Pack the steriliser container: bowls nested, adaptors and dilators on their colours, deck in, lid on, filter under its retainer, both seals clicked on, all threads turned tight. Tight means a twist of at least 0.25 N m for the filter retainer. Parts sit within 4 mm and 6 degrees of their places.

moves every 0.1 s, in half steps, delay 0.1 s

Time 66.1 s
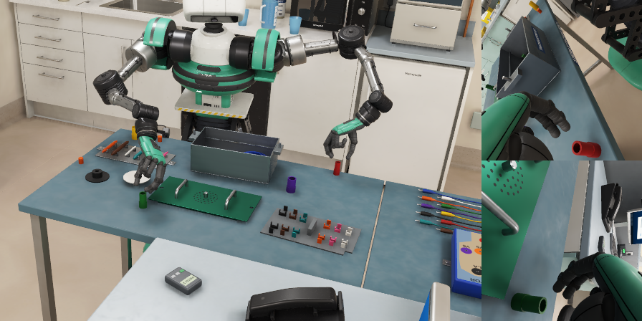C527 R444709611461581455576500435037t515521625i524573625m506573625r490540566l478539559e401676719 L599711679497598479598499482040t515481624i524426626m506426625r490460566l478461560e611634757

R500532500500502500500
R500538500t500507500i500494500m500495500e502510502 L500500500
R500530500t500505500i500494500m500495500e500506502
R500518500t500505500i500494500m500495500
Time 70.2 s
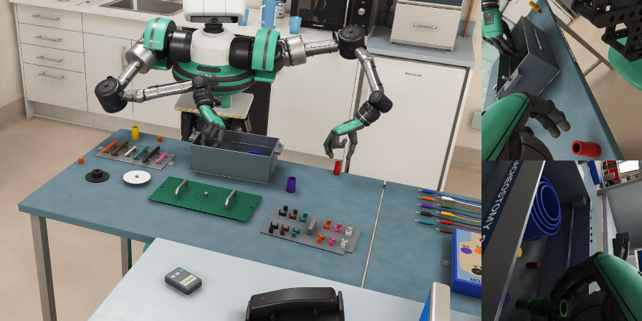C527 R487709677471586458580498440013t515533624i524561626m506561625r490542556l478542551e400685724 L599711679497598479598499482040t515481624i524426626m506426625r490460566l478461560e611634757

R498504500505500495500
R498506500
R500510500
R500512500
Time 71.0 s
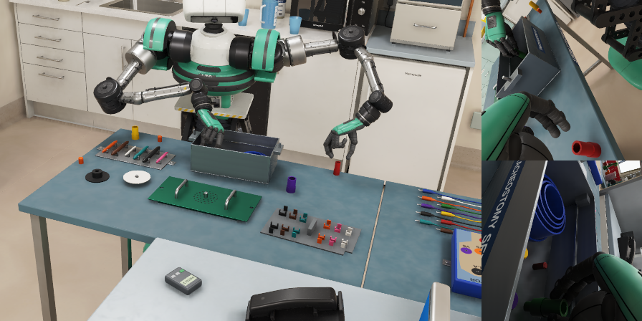C527 R487713677473588460580497440013t515533624i524561626m506561625r490542556l478542551e398687725 L599711679497598479598499482040t515481624i524426626m506426625r490460566l478461560e611634757

R500510500
R500512500
R500510500
R500510500
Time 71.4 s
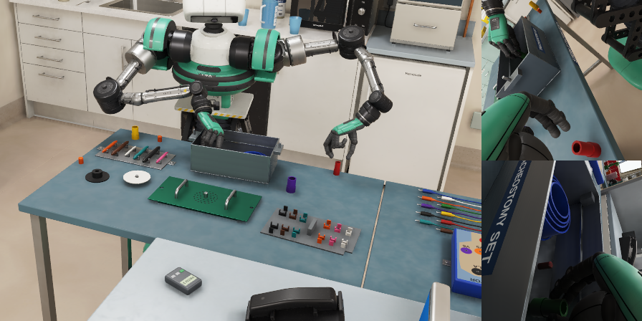C527 R487715677473588460580497440013t515533624i524561626m506561625r490542556l478542551e398687726 L599711679497598479598499482040t515481624i524426626m506426625r490460566l478461560e611634757

R500508500
hold
hold
hold
hold
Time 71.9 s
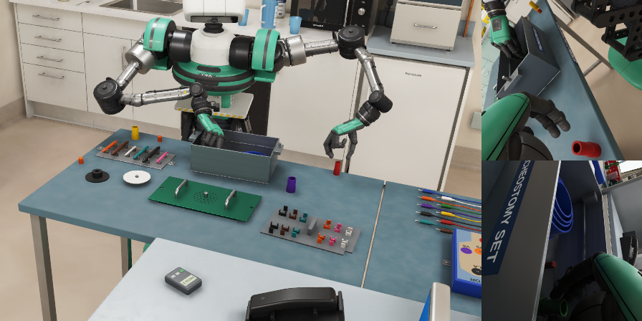C527 R487716677473588460580497440013t514533624i524561626m506561625r490542556l478542551e398688726 L599711679497598479598499482040t515481624i524426626m506426625r490460566l478461560e611634757

hold
R500502500
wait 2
Rt502511497i499493498m500496499 Lt500497500i500502500m500503500
Rt501504499i500498499m500499499 Lt500495500i500503500m500502500
R500500500t500499500i500501500m500501500 Lt500498500i500502500
Rt500499500i500501500m500501500 Lt500496499i500503499m500503499
Rt500498500i500502500m500502500 Lt500501500i499500500m500501500
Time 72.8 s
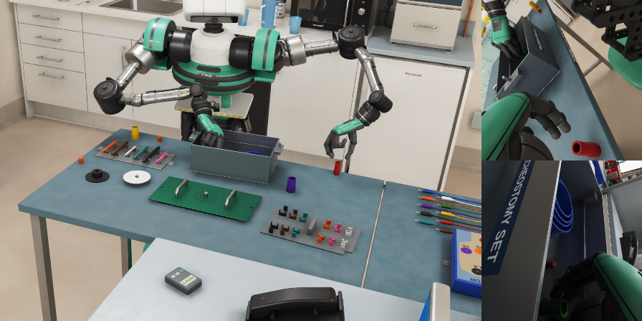C527 R487716677473588460580497440016t514531625i524562626m506563625r490542556l478542551e398688726 L599711679497598479598499482034t515477624i524429625m506428625r490460566l478461560e611634757

Rt500498500i500502500m500502500 Li500499500
Rt501496500i500505500m500504500r500499501l500499501
Ri500504500m500503500r501497503l500499504
Rt501498500i500502500m500501500r500499506l500499503
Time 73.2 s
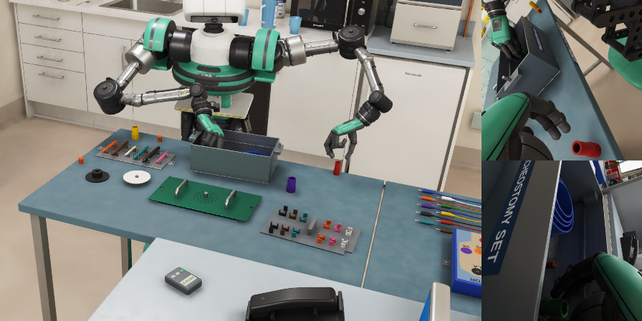C527 R487716677473588460580497440023t514528625i524566626m506566625r490541557l478541552e398688726 L599711679497598479598499482034t515478624i524428625m506429625r490460566l478461560e611634757

Rr500500504l501499506
Rr500499503l501499504
Rr500500502l501499504
R500494502r500500502 L498500500502500500500
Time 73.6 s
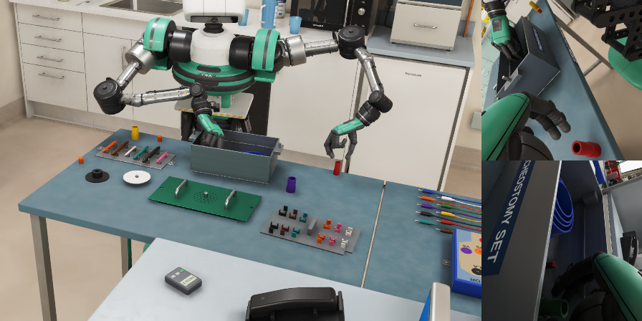C527 R487716677473588460580497440025t515527625i524567626m506566625r490540563l479539558e398688726 L599711679497598479598499482034t515478624i524428625m506429625r490460566l478461560e611634757

R500476502r500500502
R500452500r500500502
R500426500 L500498500
R496408499502500498500
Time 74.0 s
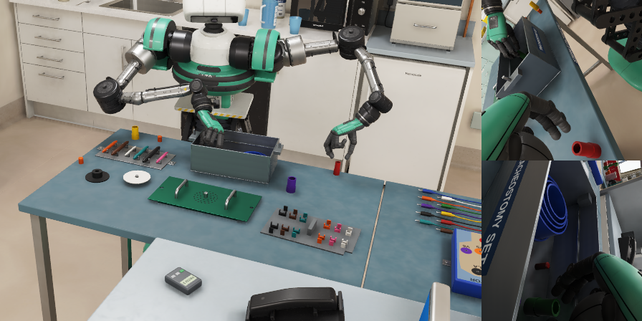C527 R487709677473588460580497440025t515527625i524567626m506566625r490540565l479539559e399685724 L598711679497598480598499482034t515478624i524428625m506429625r490460566l478461560e611634757

R475404494505506497500r500500501e493456483
R449416488505512495500
R420450482507520493500
R400484478509524491500
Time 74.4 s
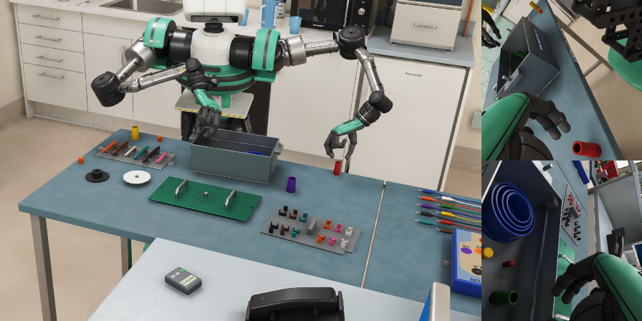C527 R480691676474590464576496435025t515527625i524567626m506566625r490540566l479539560e394678724 L599711679497598480598499482034t515478624i524428625m506429625r490460566l478461560e612634757

R390502477512526490500
R390506479512528490500
R389508483510528489500
R389508487510528487500
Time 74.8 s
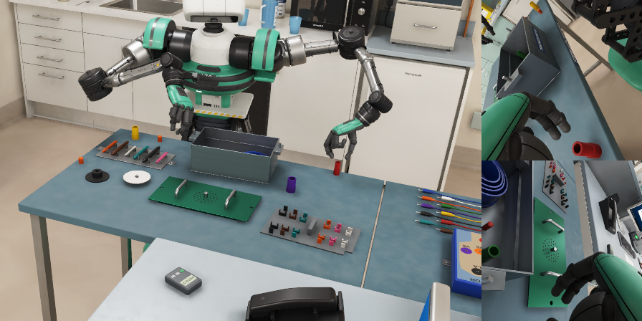C527 R457691672476594477562497421025t515527625i524567626m506566625r490540566l479539560e380678736 L598711679497598480598499482034t515478624i524428625m506429625r490460566l478461560e611634757

R389508495510526487500
R388508503510526487500
R389508513508526489500e447474583
R390508519506526489500e450464589
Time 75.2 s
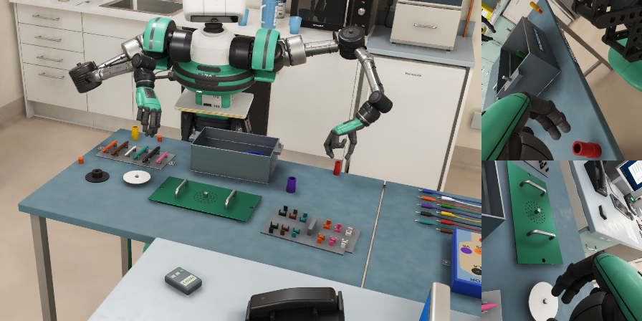C527 R433693672482598488545497411025t515527625i524567626m506566625r490540566l479539560e368675753 L598711679497598480598499482034t515478624i524428625m506429625r490460566l478461560e611634757

R392508528506526487500
R394508534506526487500
R395508538506526487500
R395506538506524487500
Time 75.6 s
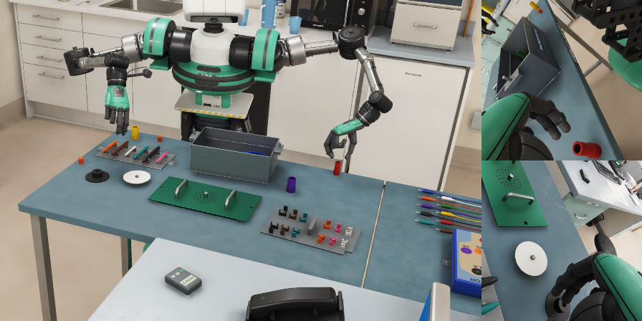C527 R410695678489599495527498404025t515527625i524567626m506566625r490540566l479539560e360664774 L598711679497598480598499482034t515478624i524428625m506429625r490460566l478461560e611634757

R401506537506522487500
R412506533504522488500
R431504526503518492500
R451502519503512494500
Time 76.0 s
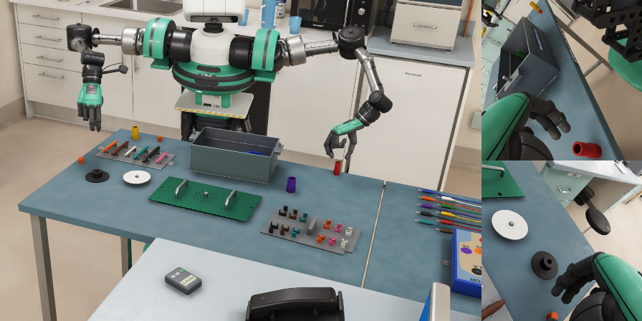C527 R390697686498600499510499401025t515527625i524567626m506566625r490540566l479539560e359647791 L598711679497598480598499482034t515478624i524428625m506429625r490460566l478461560e611634757

R474502510
hold
hold
hold
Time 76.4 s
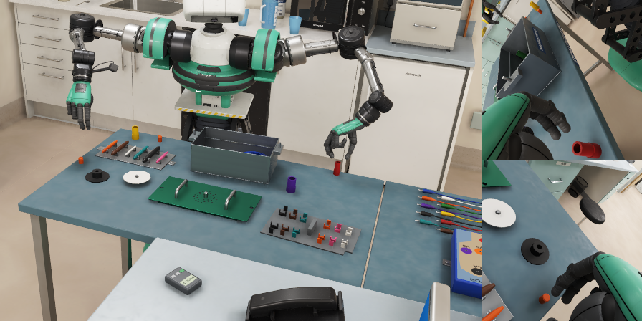C527 R386697687500600500507500400025t515527625i524567626m506566625r490540566l479539560e360645793 L598711679497598480598499482034t515478624i524428625m506429625r490460566l478461560e611634757

L500516500t500495500i500505500m500505500
L500532500
L500538500500502502500i500505500m500505500
L500532500t500496500i500505500m501505500
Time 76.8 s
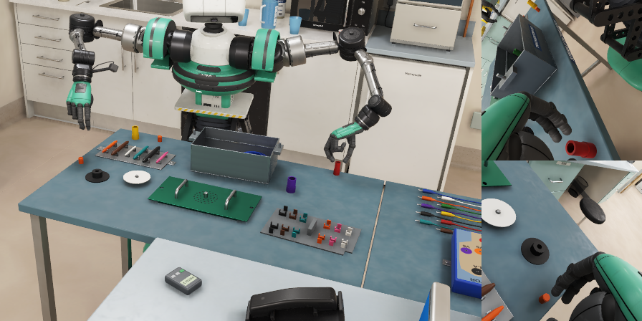C527 R386697688500600500507500400025t515527625i524567626m506566625r490540566l479539560e360645793 L598716679496598480598500481025t515473624i524433625m506434625r490460566l478461560e612636755

L500518500i500505500m501505500
Lt500496500i500505500m500505500
Lt500496500i500505500m500505500
Lt500496500i500505500m500505500
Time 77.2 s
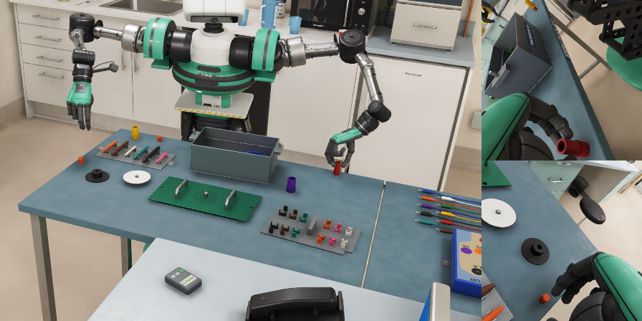C527 R386697687500600500507500400025t515527625i524567626m506566625r490540566l479539560e360645793 L598719679496598480598500481014t515469624i524439625m506440625r490460566l478461560e612637755

Lt500496500i500505500m500505500
Lt500499500i500501500m500501500
Lt501493498i499502499m500503498r500500499l501499499
L500496500t501487496i499504498m499505497r500500497l501500497
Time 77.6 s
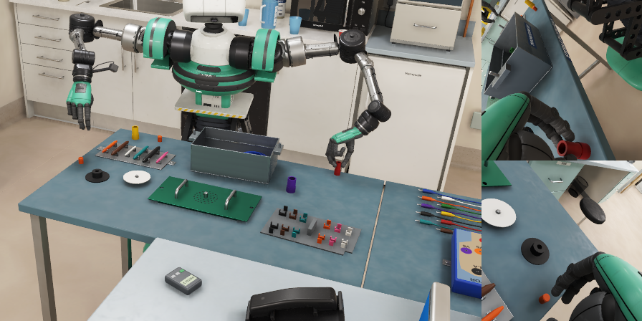C527 R386697687500600500507500400025t515527625i524567626m506566625r490540566l479539560e360645793 L598718679496598480598500481012t515469625i524441626m507442626r490460566l479461559e612637755

L500476502t501485495i498507497m499506496l501500497
L500450502r500500497l501500497e496478514
L500424502t501486496i499508498m500507497r500500497l501500497e493470517
L498406502r500500497
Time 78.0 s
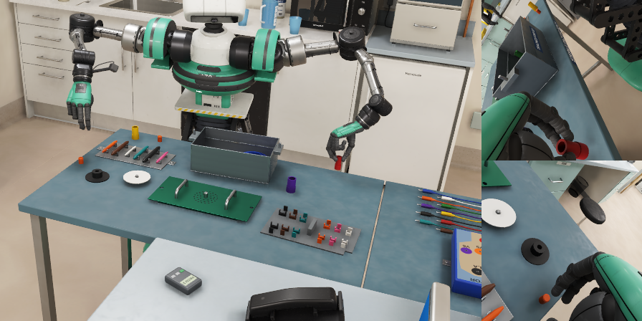C527 R386697687500600500507500400025t515527625i524567626m506566625r490540566l479539560e360645793 L598709679496598480598500481009t515467624i524442625m506442625r490460562l479461556e611633757

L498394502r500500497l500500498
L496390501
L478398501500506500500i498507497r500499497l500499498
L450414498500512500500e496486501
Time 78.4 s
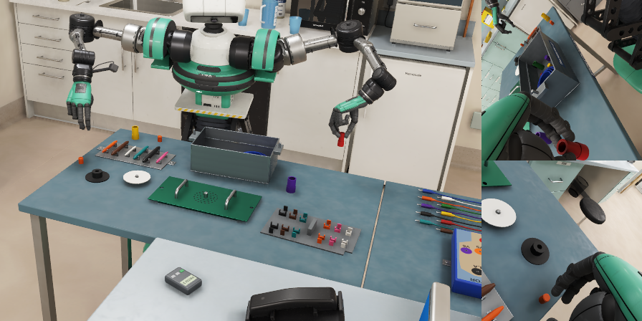C527 R386697688500600500507500400025t515527625i524567626m506566625r490540566l479539560e360645793 L596686679496598480598500479009t515467624i524442626m506442625r490460559l479461553e610629761

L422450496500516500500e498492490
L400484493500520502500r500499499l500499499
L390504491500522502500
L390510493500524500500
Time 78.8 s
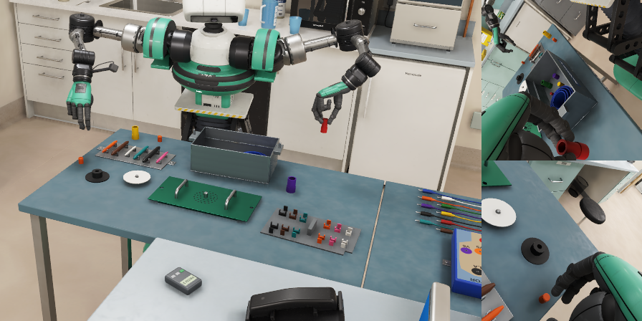C527 R386697688500600500507500400025t515527625i524567626m506566625r490540566l479539560e360645793 L576680678493598480594500466009t515467624i524442625m506442625r490459557l479459552e610630757

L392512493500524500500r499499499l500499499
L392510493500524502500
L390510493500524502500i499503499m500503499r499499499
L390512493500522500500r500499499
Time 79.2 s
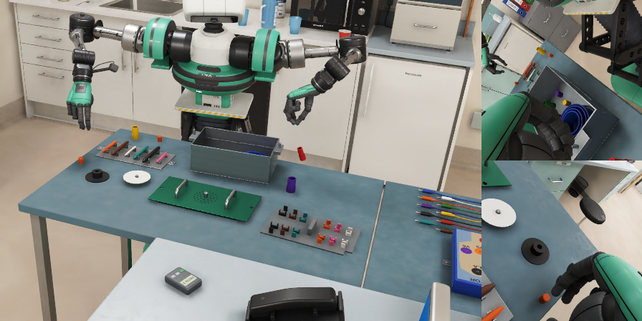C527 R386697688500600500507500400025t515527625i524567626m506566625r490540566l479539560e360645793 L552682677490598482586500449000t516457622i523447624m506448623r490458556l478458551e611644744

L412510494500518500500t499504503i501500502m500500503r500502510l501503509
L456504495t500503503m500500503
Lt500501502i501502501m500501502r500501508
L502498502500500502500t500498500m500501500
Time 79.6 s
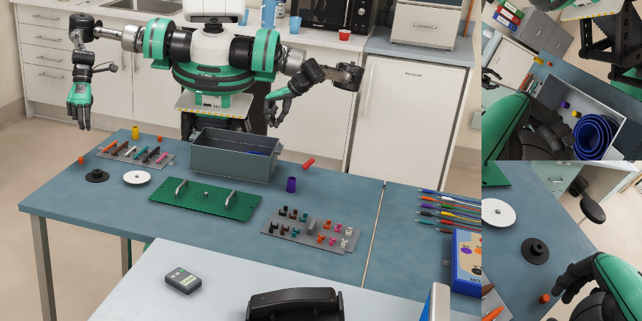C527 R386697687500600500507500400025t515527625i524567626m506566625r490540566l479539560e360645793 L541684676488598483582500443000t515460624i524447626m506448626r490460566l479461559e608659733

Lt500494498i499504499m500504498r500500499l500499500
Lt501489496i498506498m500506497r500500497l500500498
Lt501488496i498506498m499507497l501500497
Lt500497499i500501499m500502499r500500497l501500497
